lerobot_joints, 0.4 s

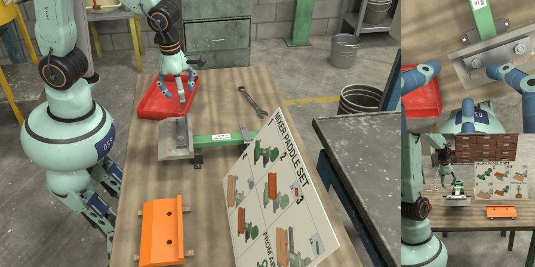R joints 1 -3 122 2 47 120, 365 2 205, 8 2 -100, -53 -85 -6, 61, tips 0 -46 147, 30 17 147, -30 17 147. Torso joints 274. Base. Camera 683 -880 783, -22 75 -62, 97 24 -4
{"j1.pos": 0.7, "j2.pos": -2.5, "j3.pos": 122.4, "j4.pos": 2.1, "j5.pos": 47.2, "j6.pos": 119.9, "grip.pos": 43, "thumb_x.pos": 0.0, "thumb_y.pos": -46.5, "thumb_z.pos": 146.8, "index_x.pos": 29.8, "index_y.pos": 17.1, "index_z.pos": 146.9, "middle_x.pos": -29.8, "middle_y.pos": 17.2, "middle_z.pos": 146.9, "t1.pos": 273.9, "forward.pos": 0.0, "left.pos": 0.0, "turn_left.pos": 0.0}

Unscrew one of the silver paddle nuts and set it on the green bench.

{"j1.pos": 3.4, "j2.pos": 2.6, "j3.pos": 121.3, "j4.pos": 1.3, "j5.pos": 47.5, "j6.pos": 127.7, "grip.pos": 25, "thumb_x.pos": 0.0, "thumb_y.pos": -26.4, "thumb_z.pos": 146.8, "index_x.pos": 21.3, "index_y.pos": 12.5, "index_z.pos": 147.0, "middle_x.pos": -21.3, "middle_y.pos": 12.5, "middle_z.pos": 147.0, "t1.pos": 273.9, "forward.pos": 0.0, "left.pos": 0.0, "turn_left.pos": 0.0}
